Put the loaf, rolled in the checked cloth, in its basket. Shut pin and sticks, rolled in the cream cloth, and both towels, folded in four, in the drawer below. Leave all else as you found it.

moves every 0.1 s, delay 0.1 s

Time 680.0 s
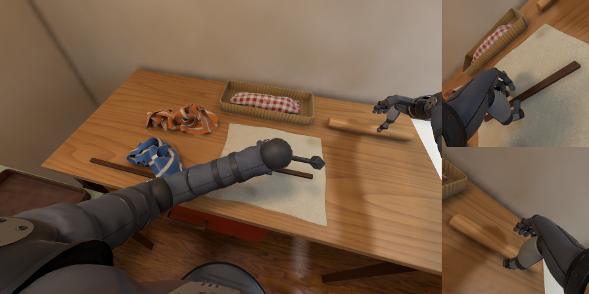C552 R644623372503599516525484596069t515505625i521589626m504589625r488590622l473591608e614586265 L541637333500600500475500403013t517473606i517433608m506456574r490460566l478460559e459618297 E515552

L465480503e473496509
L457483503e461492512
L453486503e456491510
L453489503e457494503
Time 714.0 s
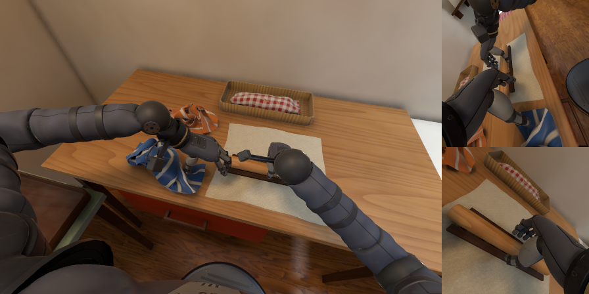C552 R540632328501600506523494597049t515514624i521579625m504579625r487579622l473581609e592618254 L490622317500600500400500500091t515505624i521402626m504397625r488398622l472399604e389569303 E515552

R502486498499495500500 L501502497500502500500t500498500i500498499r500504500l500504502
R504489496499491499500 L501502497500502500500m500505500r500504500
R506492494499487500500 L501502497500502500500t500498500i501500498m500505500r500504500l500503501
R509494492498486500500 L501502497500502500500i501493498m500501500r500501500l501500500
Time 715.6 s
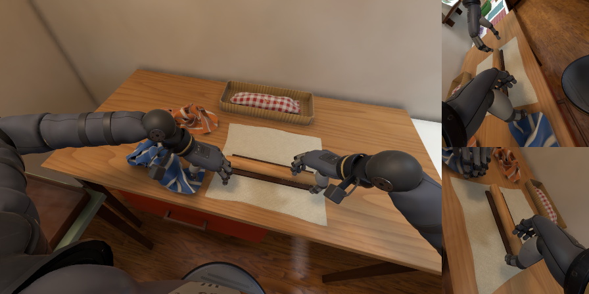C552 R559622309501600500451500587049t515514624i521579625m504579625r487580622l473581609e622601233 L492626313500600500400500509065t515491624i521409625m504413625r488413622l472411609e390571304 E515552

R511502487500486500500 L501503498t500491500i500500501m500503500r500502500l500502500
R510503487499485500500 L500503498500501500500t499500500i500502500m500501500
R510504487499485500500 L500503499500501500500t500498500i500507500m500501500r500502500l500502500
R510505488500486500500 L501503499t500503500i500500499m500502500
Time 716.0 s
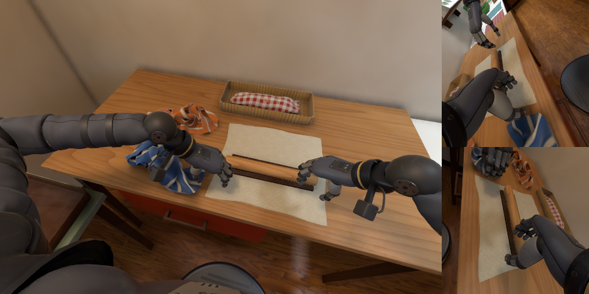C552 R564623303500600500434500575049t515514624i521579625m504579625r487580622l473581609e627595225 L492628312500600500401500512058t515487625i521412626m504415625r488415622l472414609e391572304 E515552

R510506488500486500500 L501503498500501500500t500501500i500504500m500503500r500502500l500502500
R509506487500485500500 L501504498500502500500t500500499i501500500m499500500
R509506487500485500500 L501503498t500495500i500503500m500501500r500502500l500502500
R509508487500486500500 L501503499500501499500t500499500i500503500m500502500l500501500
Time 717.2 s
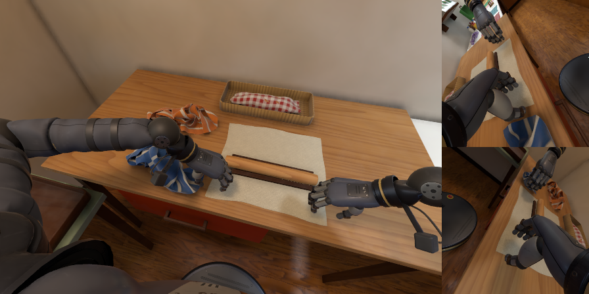C552 R572631291500600501406500533049t515514624i521579625m504579625r487580622l473581609e632586215 L493631311500600500401500516049t515485624i521421625m504421625r487420622l472418609e392574304 E515552

Lt500501500
hold
R498502500 L501501499
R496504500 L503503498
R494506499 L505506497
R493508499499500501500 L506508497
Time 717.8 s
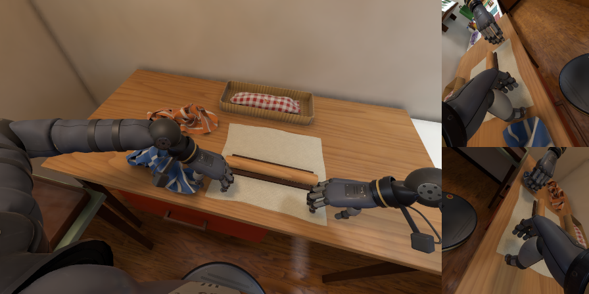C552 R571632291500600501406500533049t515514624i521579625m504579625r487580622l473581609e631587215 L494632310500600500401500516050t515485624i521421625m504421625r487420622l472418609e392574305 E515552

R494510500 L505510498500500499500
R496512500 L503511498
R498512500 L501512499
R499511500 L500511500
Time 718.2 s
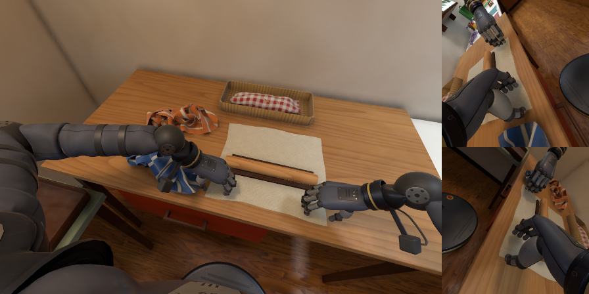C553 R569637290499600500406499533049t515514624i521579625m504579625r487580622l473581609e630589216 L496636309501600500401501516050t515485624i521421625m504421625r487420622l472418609e394577305 E515552

R500509500 L500509500
R500506500 L500506500
R500503500 L500503500
hold
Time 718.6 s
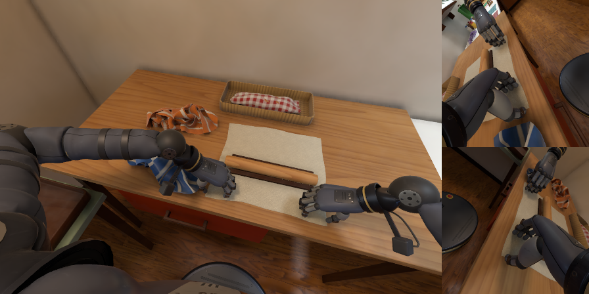C552 R569640290499600500406499533049t515514624i521579625m504579625r487580622l473581609e629591216 L496640309501600500401501516050t515485624i521421625m504421625r487420622l472418609e394578305 E515552

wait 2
L500501500
R500501500 L500502500
L500502500
R500501499 L500502500
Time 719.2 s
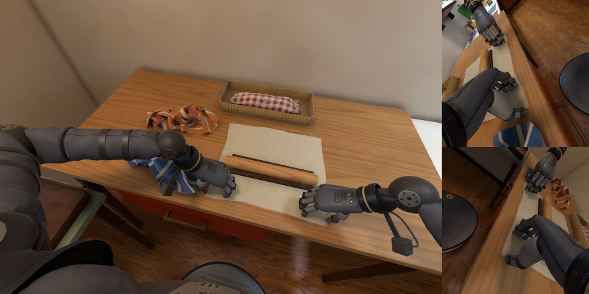C552 R569640290499600500406499533049t515514624i521579625m504579625r487580622l473581609e629591216 L496640309501600500401501516050t515485624i521421625m504421625r487420622l472418609e394579305 E515552

R500501499 L500503500
R500502500
hold
Ri500501500
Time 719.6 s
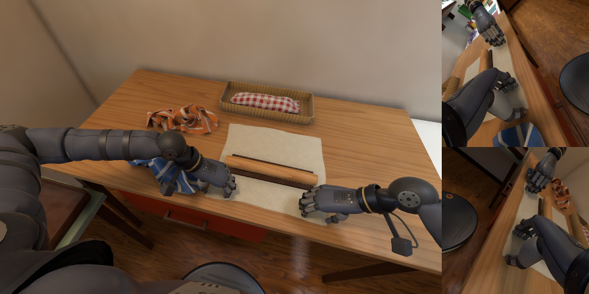C552 R569641291499600500406499533050t515514624i521579625m504579625r487580622l473581609e629591216 L496641309501600500401501516050t515486624i521421625m504421625r487420622l472418609e395579305 E515552

Rt501505500i500498500m500499500r500494500l500495500 Lt500495500i500503500m500501500r500506500l500506500
Rt501516498i500492499m500496500 L500502500t501484498i500508499m500504499
R499502501t502526495i500487498m500494499 L501503500t502474495i500514498m500507499l500505500
Rt502524494i500485498m500493499r500497500l500497500 Lt502476495i500514498m500508499r500504500l500504500
R500502500t501513497m500493499r500495500l500494500 L500502500t501487497i500512498m500507499r500506500l500506500
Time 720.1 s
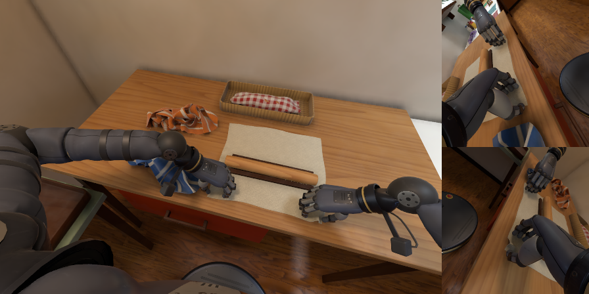C552 R569641291499600500406499533031t516529622i521574625m504576625r487574622l473577609e629591216 L496641309502600500401501516031t516472623i521426625m504425625r487426622l472424609e395579305 E515552

R499501500t500500501i500495500m500494500r500494500l500493500 L500502500t499500501i500507499m500505500r500507500l500507500
R499502500t499494503i500497500r500494500l500493500 L500502500t499506502i500504500r500507500l500506500
Rt499493503m500498501r500495500l500495500 L500502500t499507503m500502501l500505500
R500502500t499494502i500499500r500497500l500498500 L500503500t499506502i500501501m500500501l500502500
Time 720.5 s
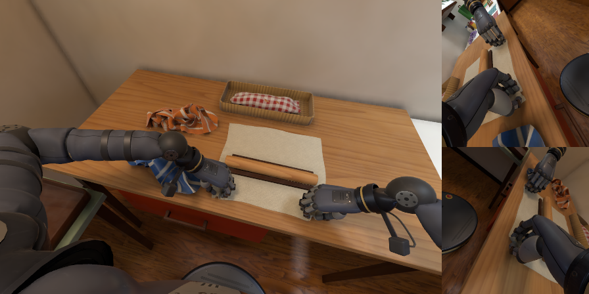C552 R568641291499600500406499534014t516538621i521566624m504569624r487568622l473569609e629592216 L497641309502600500401502516015t516462621i521433624m504432624r487433622l472431609e395579305 E515552

Rt499492502i500503501m500501501r500502500l500503500 L500503500t499508502i500498501m500498501r500497500l500497500
R499502501t499488502i500506501m500504501r500507500l500507500 L500502500t499511502i500494501m500495501r500492500l501492500
Rt500488501i500507501r500508500l500507500 L501503500t500511502i500493501m500494501r500492500l501492500
R499503501500499500500t500492501i500504501m500502500r500503500l500503500 L501503500t500508501i500495501m500498500r500497500l500497500
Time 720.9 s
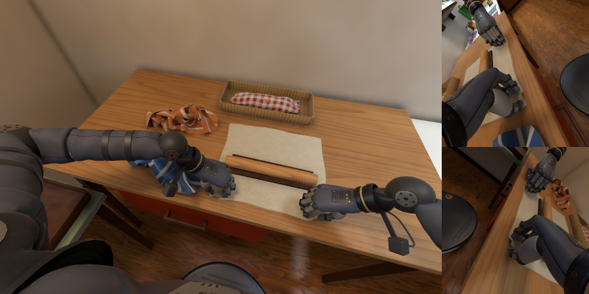C552 R568641291499600500406499534024t515529623i521567625m504569625r487568622l473571609e629592216 L497641309502600500401502516024t515471623i521433625m504431625r487432622l472430609e396579306 E515552

R499503500t500495501i500502501m500501500 Lt500507501m500499500
R499503500i500502501 L500503500l500501500
R499503501t500497501 Lt500506501
R499503501t500504500i500498500m500499500r500494500l500494500 L501502501t501497500i500501500m500501500r500506500l500506500
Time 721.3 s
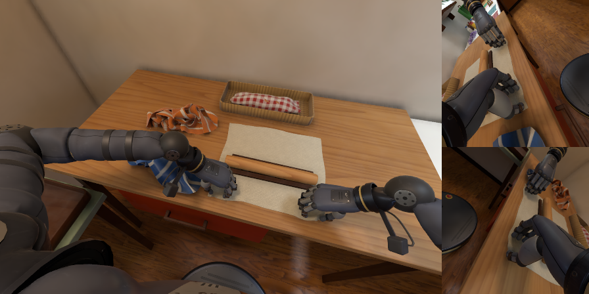C552 R567640291499600500406499533032t515523624i521570625m504571625r487571622l473574609e629592217 L498640309501600500401501516031t515475624i521430625m504429625r487429622l472426609e396580306 E515552

R499503501t501516496i500492498m500496499 Lt501488497i500506498m500503499
R498503500t502527492i500487496m500493498l500495500 L501503500t502478494i500510497m500506498
Rt502524492i500488496m500493498r500497500l500497500 L501502500t502480494i500510498l500502500
R499501500t502516495i500491498m500494499r500497500l500497500 L501501500t502483494i500509498m500506499r500501500l500502500
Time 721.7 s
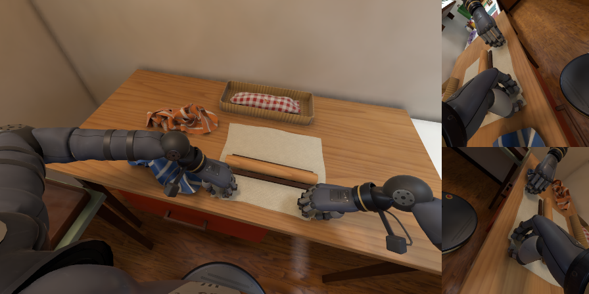C552 R567641291499600500406499533013t516537621i521562623m504567624r487566622l473568609e628593217 L498641309501600500401501516016t516465622i521436624m504432624r487434622l472432609e397580306 E515552

R499501500t501505499i500495500r500497500l500496500 L501501500t501491497i500508499r500503500l501503500
R499502501t500500501i500496500r500497500l500496500 L501502500t500498500i500505499m500503500r500504500l501504500
R498502501t500497502i500497500m500499501r500496500l500496500 Lt499503502i499503500m500501501r500504500l500504500
Rt500497502i499499500m500500501 L501502500t499504502r500503500l500503500
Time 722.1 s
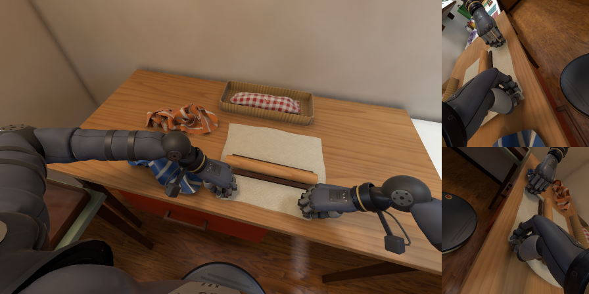C552 R566641292499600500406499533000t516545619i521559623m504562623r487562622l473564609e628593217 L499641309501600500401501516001t517454619i521440624m504437623r487437622l473435609e397580306 E515552

Rt500493502i500502501m500501501r500501500l499501500 Lt499506503i500501501r500502500l500502500
R499503500t499489503i500506502m500503501r500504500l499504500 L501503500t499506503i500499501r500502500l500502500
R499502501t499488503i500507502m500503502r500505500l500505500 L501503500t499506503m500500501
R498502501t499493503i500506503m500501502r500501500l500501500 L501503500t500502501i500499501r500502500l500502500
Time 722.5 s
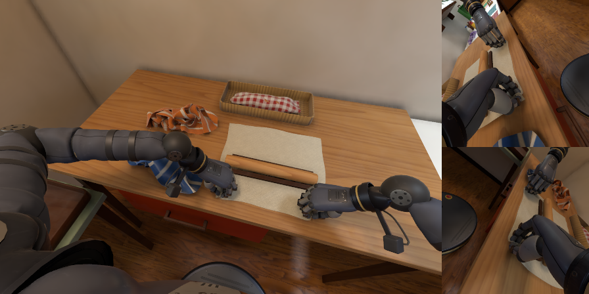C552 R566641292499600500406499533006t516538622i521557623m504561624r487562622l472564609e628593218 L499641309501600500401501516006t516460622i521442624m504437624r487440622l472439609e397580307 E515552

Rt499494502i500505502 Lt500502501i500498501m500500501
Rt499495501 L501502500r500502500l500502500
R499504501t499495501i501504501 Lt500503501
R498503501t500503500i500497500m500495500r500495500l500495500 L502503500t501496499i500501500m500502500
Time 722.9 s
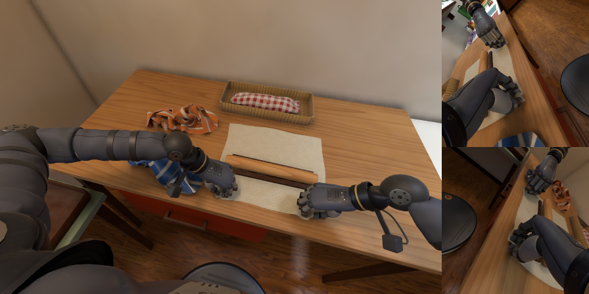C552 R565641292499600500406499533013t515533624i521561625m504562625r487563622l472565609e628594218 L500641309501600500401501516006t515462623i520442624m504439625r487443622l472441609e398581307 E515552

R497503501 L503503500t502486495i500506498m500504499r500501500
R497502501t500505500i500496500m500495500r500494500l500495500 L503502500t503477490i500511496m500506498
Rt500506500i500496500m500495500r500494500l500495500 L502502500t503477490i500511496m500506498r500501500l500501500
Rt500506500i500496500m500495500r500494500l500495500
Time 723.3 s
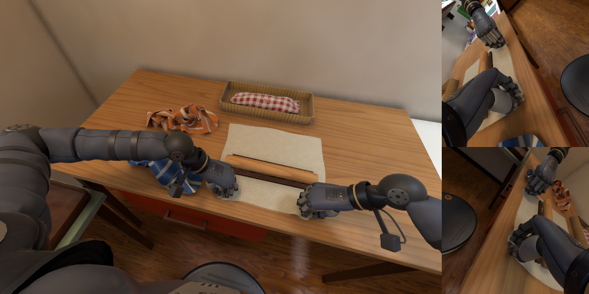C552 R564640292499600500406499533009t515533625i521558625m504557625r487558622l472560609e628594219 L501641309501600500401501516003t516460623i521444624m504440624r487444622l472442609e399581307 E515552

Rt500507499i500496500m500495500r500494500l500495500 Lm501506498r500501500l500501500
Rt500508499i500495500m500494500r500494500l500495500 Li499513495m501506497r500502500l500502500
Rt500508499i500495500m500494500r501495500l500495500 Lt501480490m501506498
Rt500508499i500495499l500495500
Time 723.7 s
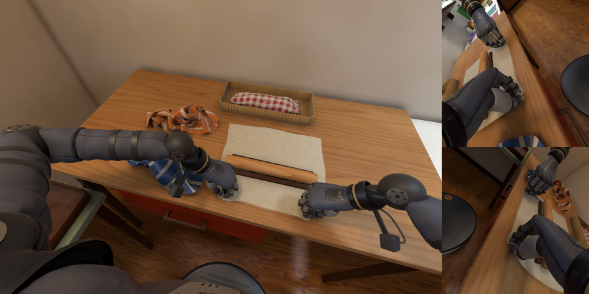C552 R564640292499600500405499533000t515537625i521553626m504551626r487550622l472554609e627594219 L501641309501600500401501516000t517457622i522443624m504442624r487445622l472443609e399581308 E515552

Rt500506498i500497499m500498499
Rt501517494i499492497m500495497 Lt501479490i498514495
Rt503528489i499487495m501492496 Lm500506497
R500501501t504534485i498483493m501490495 L500501500r500501500
